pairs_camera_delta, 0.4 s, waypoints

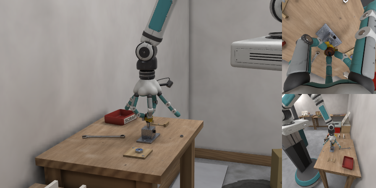R 27 86 1463, 2 97 22, -47 21 -86, 29, tips 0 -22 133, 109 -35 132, 13 18 133, -13 18 133, -112 -36 129. Base. Camera 498, -2 -97 -22

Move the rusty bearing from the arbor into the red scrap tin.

position x=+0 y=+1 z=+0 grip=-19 thumb thumb_x=+0 thumb_y=+6 thumb_z=-3 index index_x=+2 index_y=-1 index_z=-2 middle middle_x=-4 middle_y=-5 middle_z=-2 ring ring_x=+3 ring_y=-5 ring_z=-2 little little_x=+2 little_y=+0 little_z=+2 | base forward=+0 left=+0 turn_left=+0.0
